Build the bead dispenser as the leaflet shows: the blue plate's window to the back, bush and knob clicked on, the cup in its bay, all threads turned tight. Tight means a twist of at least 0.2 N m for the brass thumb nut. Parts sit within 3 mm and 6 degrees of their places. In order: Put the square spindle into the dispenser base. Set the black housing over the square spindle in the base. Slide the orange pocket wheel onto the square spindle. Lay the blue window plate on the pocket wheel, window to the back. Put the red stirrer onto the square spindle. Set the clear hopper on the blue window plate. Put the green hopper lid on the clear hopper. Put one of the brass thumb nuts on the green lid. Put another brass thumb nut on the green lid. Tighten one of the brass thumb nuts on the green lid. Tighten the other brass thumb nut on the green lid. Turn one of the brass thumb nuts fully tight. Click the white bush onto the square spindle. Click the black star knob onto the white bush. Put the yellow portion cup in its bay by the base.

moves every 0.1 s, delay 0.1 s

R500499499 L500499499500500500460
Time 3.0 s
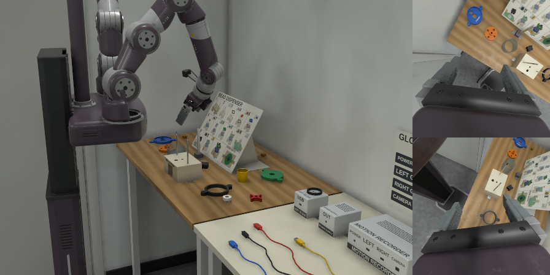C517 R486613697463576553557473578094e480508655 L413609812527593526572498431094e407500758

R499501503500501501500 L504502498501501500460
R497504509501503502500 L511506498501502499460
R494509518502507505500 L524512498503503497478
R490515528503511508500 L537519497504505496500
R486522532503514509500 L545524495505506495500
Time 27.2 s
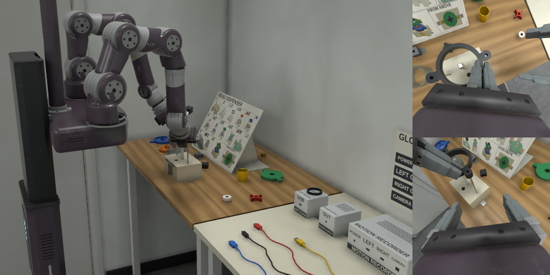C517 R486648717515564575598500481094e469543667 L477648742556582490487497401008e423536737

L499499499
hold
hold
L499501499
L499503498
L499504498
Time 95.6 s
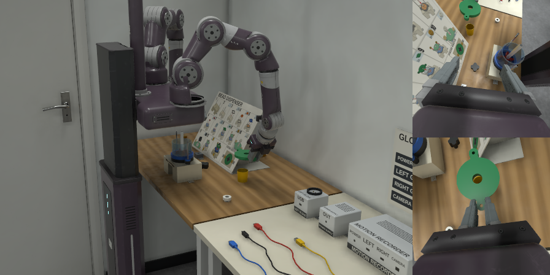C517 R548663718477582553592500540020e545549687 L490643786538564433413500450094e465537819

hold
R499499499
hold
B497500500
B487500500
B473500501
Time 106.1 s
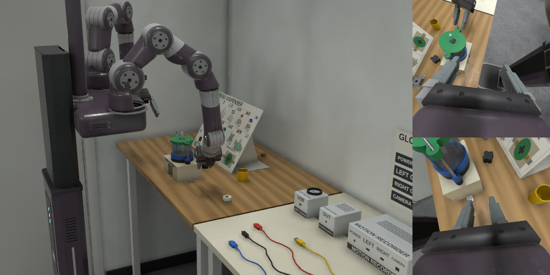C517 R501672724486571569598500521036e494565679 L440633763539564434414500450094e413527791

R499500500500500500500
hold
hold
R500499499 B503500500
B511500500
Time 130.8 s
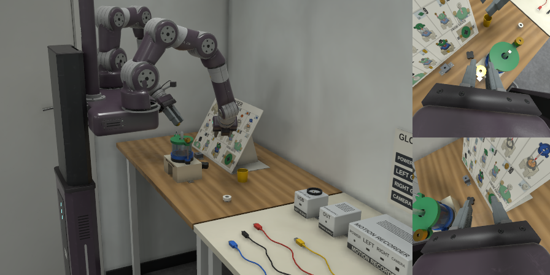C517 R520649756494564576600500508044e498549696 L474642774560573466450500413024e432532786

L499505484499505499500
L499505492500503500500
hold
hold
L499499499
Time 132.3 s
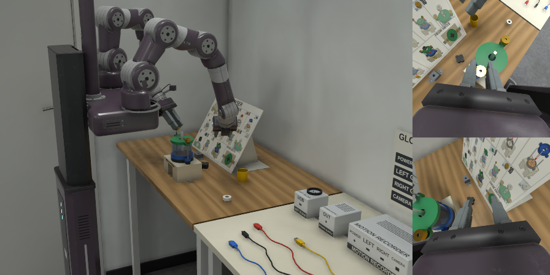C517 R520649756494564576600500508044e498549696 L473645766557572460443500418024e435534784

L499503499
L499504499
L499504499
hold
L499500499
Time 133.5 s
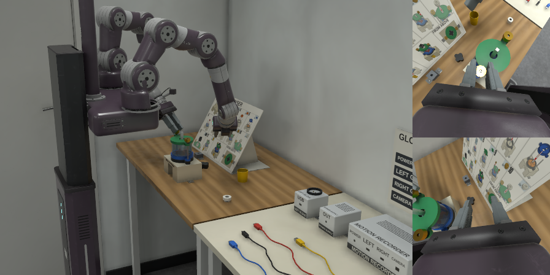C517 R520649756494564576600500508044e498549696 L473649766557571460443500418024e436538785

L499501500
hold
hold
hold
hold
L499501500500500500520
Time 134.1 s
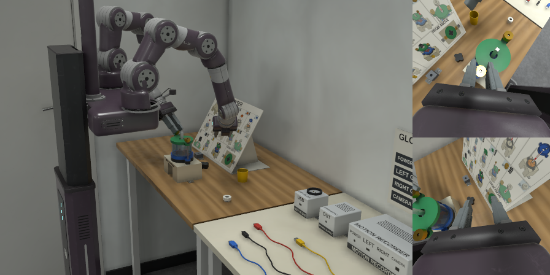C517 R520649755494564576600500508044e498549696 L473649766557571460443500418024e436539786

hold
hold
hold
R499499498 L499498498
R501499494 L499492499
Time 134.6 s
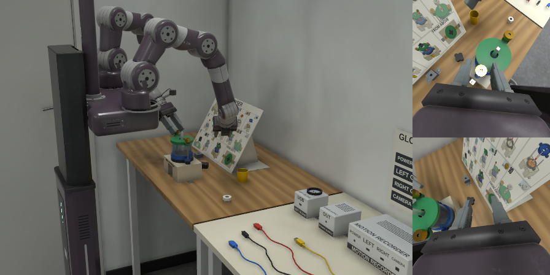C517 R520649756494564576600500508044e498549696 L473649766557571460443500418044e436539786

R504499489 L499486499501499501500
R507499482 L500483499502498502500
R510499476 L500484500503497504500
R510499476 L500490500504494507500
R507500480 L500495501505492510500
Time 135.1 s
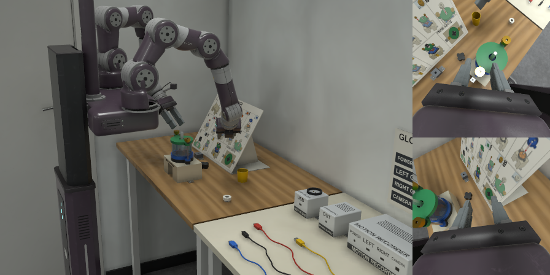C517 R524648747494564576600500508044e501549692 L473642766555575465446500416044e434531781

R504500487e502500494 L499499501506491512500e506484481
R503499492 L498500502507490512500
R501499496 L498501501506490513500
L498501501506490514500
L498500501506490514500
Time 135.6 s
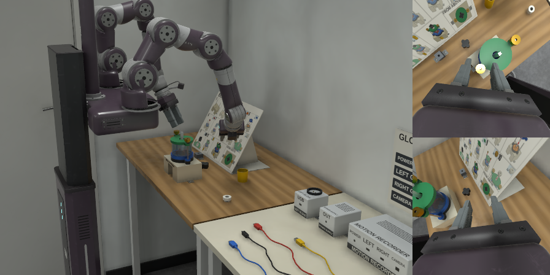C517 R526649742494564576600500508044e503549687 L473643767541590483462500408044e437523771

L497500501505489513500
L497501500504489514500
L497501500504490514500
L498502500503491513500
L497502500502491513500
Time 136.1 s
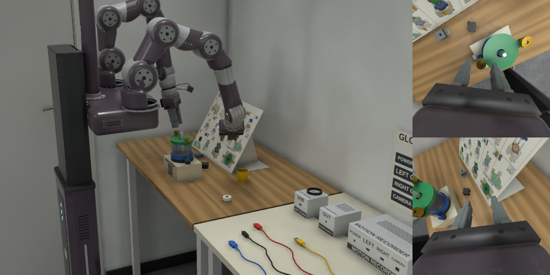C517 R526649742494564576600500508044e503549688 L472643767518598497481500402044e444519765

L498503500502492511500
L498506499501494509500
R499499499 L498512499500496506500
L498516500500497503500
L499514500501499501500
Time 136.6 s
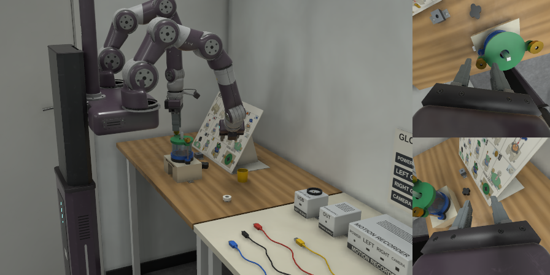C517 R526649742494564576600500508044e503549687 L471648767501600500493500400044e460520765

L499510499
L499505499500500500500
L499501500
hold
hold
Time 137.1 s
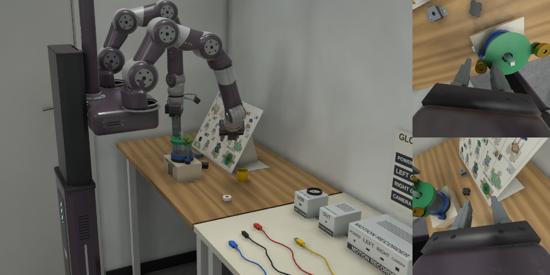C517 R526649742494564576600500508044e503549687 L471652767500600500493500400044e462525765

hold
hold
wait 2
R498499501 L499500500
hold
hold
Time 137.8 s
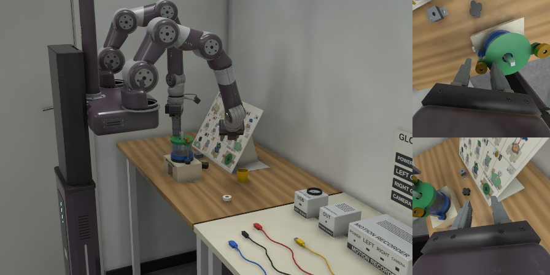C517 R526649742494564576600500508044e503549688 L471652767500600500493500400044e462525765

hold
L498500500500522500460
L498500500500545500460
L498499500500554500470
L499499500500555500500
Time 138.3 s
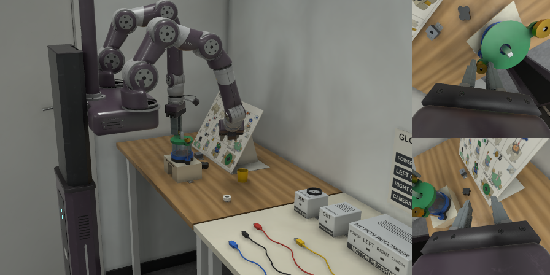C517 R525648742494564576600500508044e503549688 L471652767500600500452500412024e462525765

L499499500500555500500
L499499500500555500500
L499499500500554500500
L499499500500554500500
L499499500500554500500
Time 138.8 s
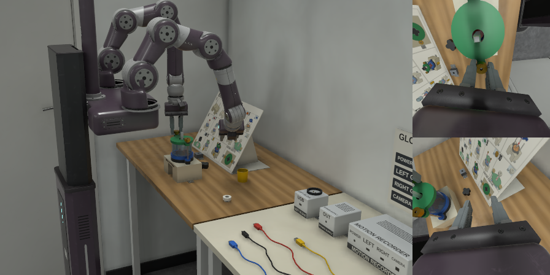C517 R525648742494564576600500508044e503549688 L471652767500600500400500495024e462525765

L499499500500555500500
L499499500500554500500
L499499500500554500500
L499499500500554500500
L499499500500554500500
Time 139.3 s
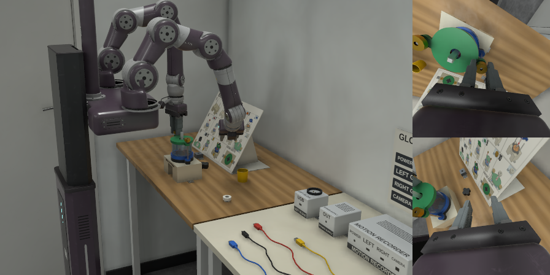C517 R525648742494564576600500508044e503549688 L470652767500600499445500583024e462526765

L499499500500554500500
L499499500500554500500
L499499500500554500500
L499499500501554500500
L499499500501554500500
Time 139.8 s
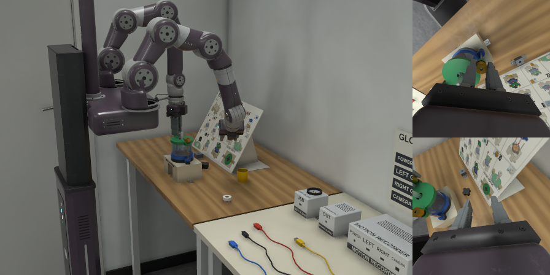C517 R525648742494564576600500508044e503549688 L470652767499600500542500591024e462526765

L499499500500554500500e503500502
L499499500500554500500
R499499499 L499499500500554500500
L499499500501554500500
L499499500501554500500
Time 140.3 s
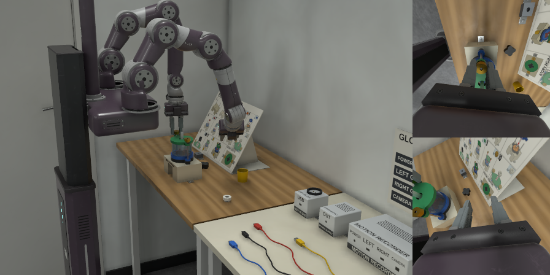C517 R526648742494564576600500508044e502549687 L470652767499600500599501511024e463525766

L499499500501554499500
L500499500500554500500
L500499500500554500500e502499502
L500499500500550499500e500499501
L500499500500532499500e500500501
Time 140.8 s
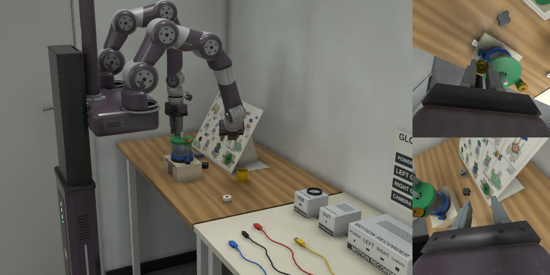C517 R526649742494564576600500508044e502549687 L470652767500600500569501427024e461526765

Le499501500
Le500499501
Le499499499
Le499500500
Le499500500
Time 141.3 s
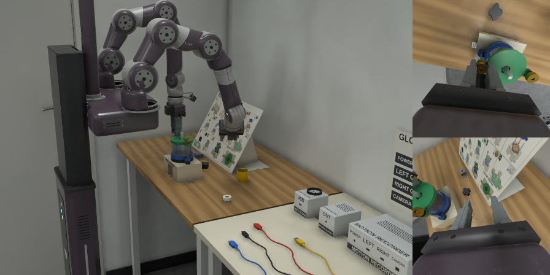C517 R526649742494564576600500508044e502549687 L470652767500600500545500411024e461526765

Le500500500
Le500500500
hold
L500499500500500500500
L500499500500496500514
L500499500500476500500
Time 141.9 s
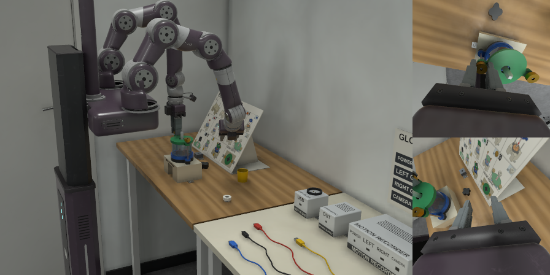C517 R526649742494564576600500508044e502549687 L470652767500600500545500411024e461526765

L498499500500456500500
L498499500500446500500
L498499500500444500500
L498500500500444500500
L499500500500445500500
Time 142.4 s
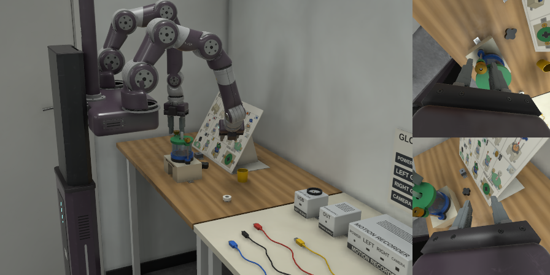C517 R526649742494564576600500508044e502549687 L470652767500600500597500476038e461525765

L499499499500445500500
L499499499500445500500
L499500500500445500500
L499500500500446500500
L499499500500446500500
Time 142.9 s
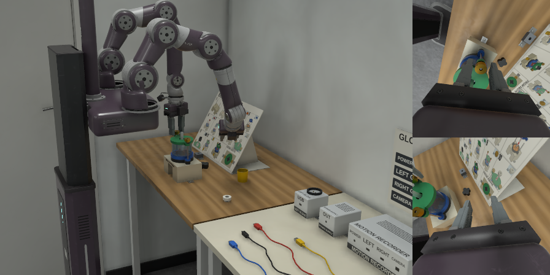C517 R526649742494564576600500508044e502549687 L470652767500600500569500572038e461526765

L499499499500446500500
L499499499500445500500
L499499500499445500500e499500501
L499499500499445500500e498500502
L499500500500445500500e499500501
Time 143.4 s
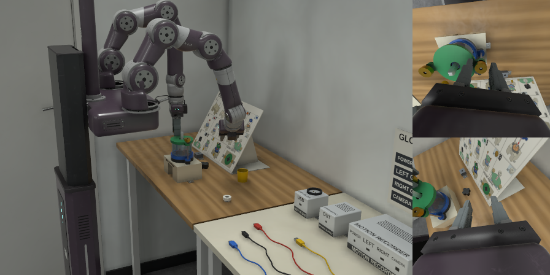C517 R526649742494564576600500508044e502549687 L470652767500600500483500599038e462526765

L499500500500445500500e500500500
L499499499500446500500e499500501
L499499499500446500500
L499499500500445499500
L499499500500445499500
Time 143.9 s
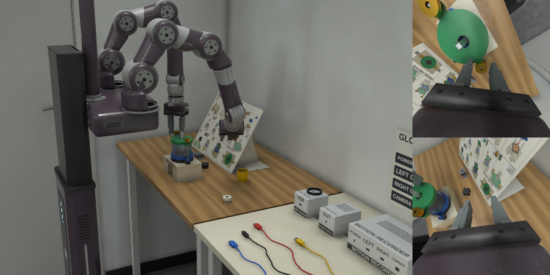C517 R526649742494564576600500508044e502549687 L470652767500600500403500526038e462526765

L499499500499445499500
L499500500499445500500
L499500500500445500500
L499499500500446500500
L499499500500446500500
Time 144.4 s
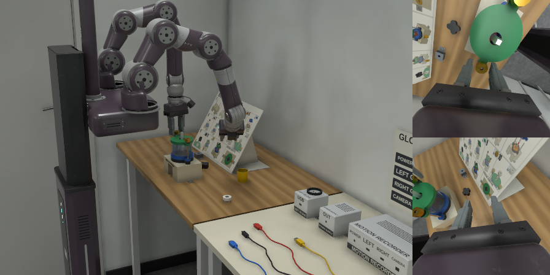C517 R526649742494564576600500508044e502549687 L471652767501600500429500429038e461526765

L499499500500445500500
L499499499500449500500
L499499499500469500500
L499500500501489500500
hold
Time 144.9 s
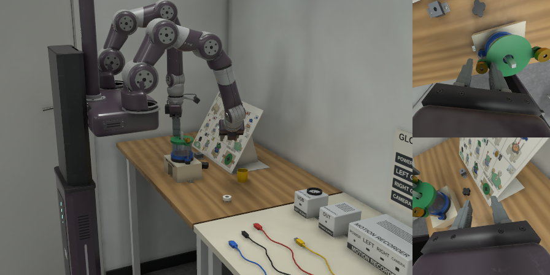C517 R526649742494564576600500508044e502549687 L471652767500600500502500400038e461525765

hold
hold
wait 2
L498499500
hold
hold
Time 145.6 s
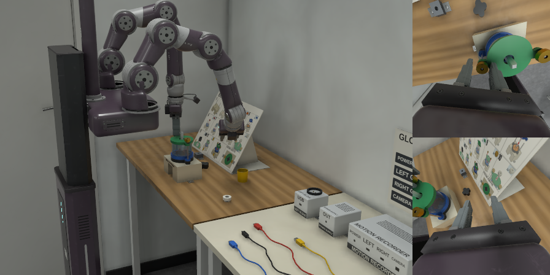C517 R526649742494564576600500508044e502549687 L470652768500600501502501400038e461526765

L499500499
hold
L499500500500512499462
L499499500500534500500
L499499500500550500500
L499499501500556500500
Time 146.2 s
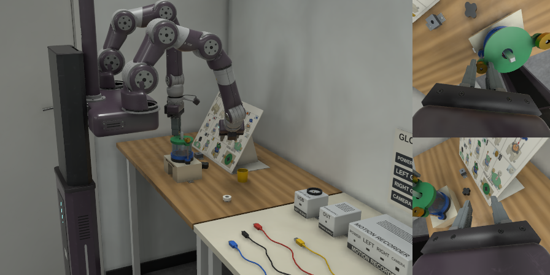C517 R526649742494564576600500508044e502549687 L470652767500600501469501405024e460526765

L499499501500556500500
L499499501500556500500
L499499501500555500500
L499499500500555500500
L499499500500556500500
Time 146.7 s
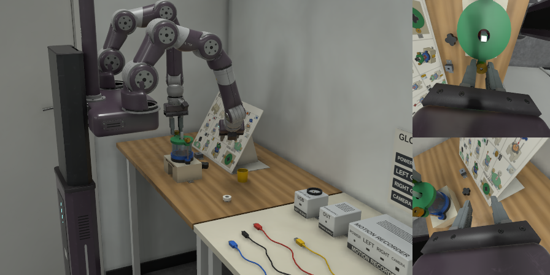C517 R526649742494564576600500508044e502549687 L470652767501600499402501478024e460526765

L499499500500556500500
L499499500500555500500
L498499500501555500500
L498499501501555500500
L498499501500555500500
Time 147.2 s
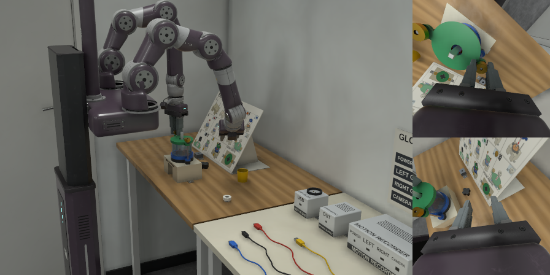C517 R526649742494564576600500508044e502549687 L471652767500600499433501574024e461526766

L498499501501554500500
L498499501501554500500
L498499501500555500500
L498499501500555500500
L498499501501555500500
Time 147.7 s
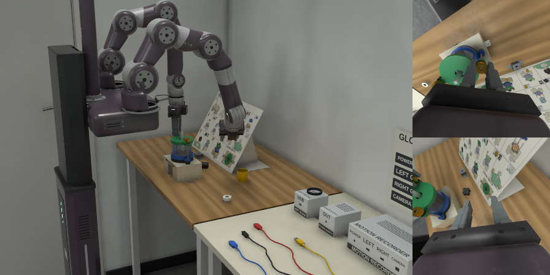C517 R526649742494564576600500508044e502549687 L470653767499600500530501595024e461526765

L498499501500555500500
L498499501500555500500
L499499501501555500500
L499499502501555500500
L499499502500555500500e496500500
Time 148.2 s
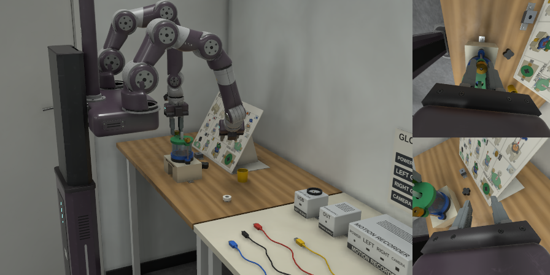C517 R526649742494564576600500508044e502549687 L470653767499600501598501522024e461526765

L499499502500554500500
L499499502500556500500
L499499502501556500500e504499503
L500499502501555499500
L500499501501544499500e497500500
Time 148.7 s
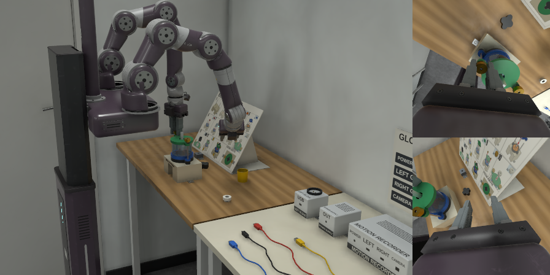C517 R526648742494564576600500508044e502549687 L470653767500600501570501429024e461526765

L500499501500522500500e531497508
hold
Le529497508
Le529497508
Le529497507
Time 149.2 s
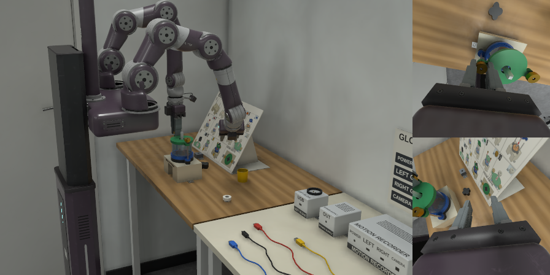C517 R526649742494564576600500508044e502549687 L470653767500600500545500410024e461526765

hold
hold
L500499501501476499514
L500499501501453499500
L499499501500444500500
L499499500500443500500
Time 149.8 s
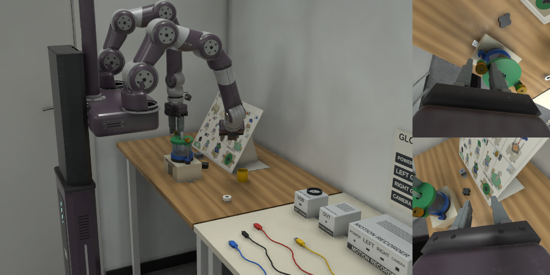C517 R526649742494564576600500508044e502549687 L470653768500600501571501430038e460526765

L499499500500444500500
L499499499500444500500
L498499500500445500500
L498500500500446500500
L499500500500445500500
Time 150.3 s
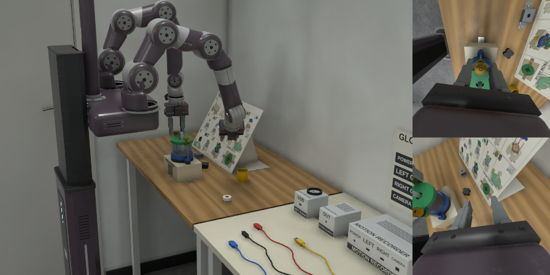C517 R526649742494564576600500508044e502549687 L470652768499600501596501528038e460526765

L499499499500445500500
L499499499500445500500
L499500500500445500500
L499499500500445500500
L499499499500445500500
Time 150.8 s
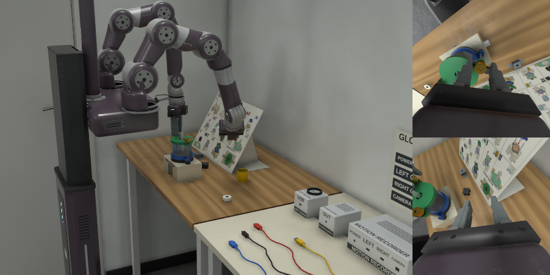C517 R526649742494564576600500508044e502549687 L470653768499600500514500599038e459527765

L499499499500445500500
L499500500500445499500
L499500500500445499500
L499499500500445500500
L499498500499445500500
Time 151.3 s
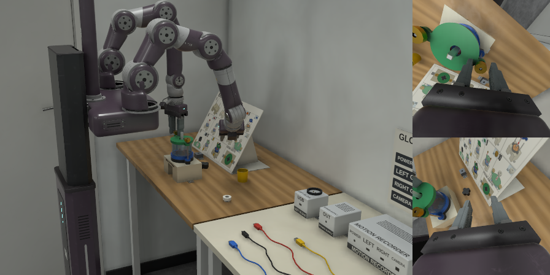C517 R526649742494564576600500508044e502549687 L470653767500600499421500562038e460526765

L500499500500445499500
L500499500500446499500
L499499500500445500500
L499499500500445500500
L499500500500446500500
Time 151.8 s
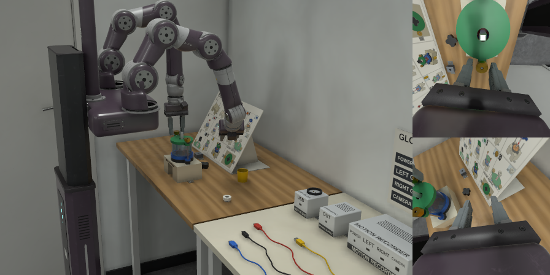C517 R526649742494564576600500508044e502549687 L470652768501600500407500463038e460526766

L499500500500445499500
L498499499500445499500
L498499499500445500500
L499499500500449500500
L499500500500469500500
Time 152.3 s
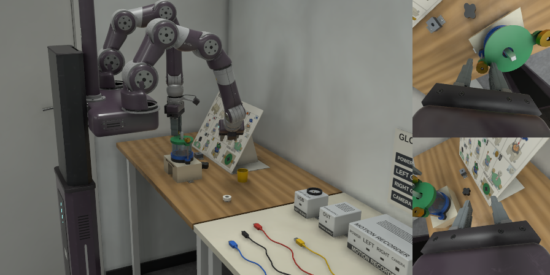C517 R525648742494564576600500508044e502549687 L470652768501600500484501401038e460526765

L499499500500489500500
hold
hold
L499500499500523499462
L500500499500544500500
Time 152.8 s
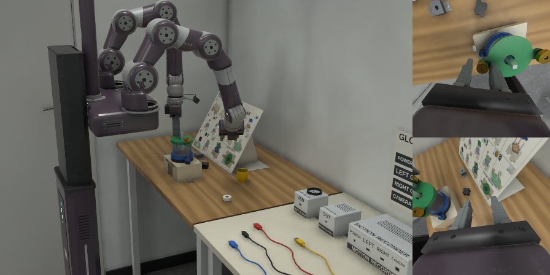C517 R526649742494564576600500508044e502549687 L470652768501600500499501400036e461526765

L500500502501552500500
L500500502500552500500
L500500501500552500500
L500500501500552500500
L500500501500552500500
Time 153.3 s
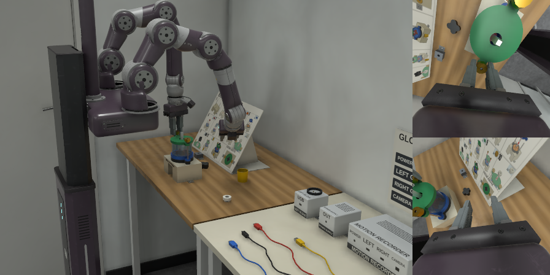C517 R526649742494564576600500508044e502549687 L470652767501600500424500435024e461526765

L499500501500553500500
L499500501500553500500
L499500501500552500500
L499500501500552500500
L499500501500552500500
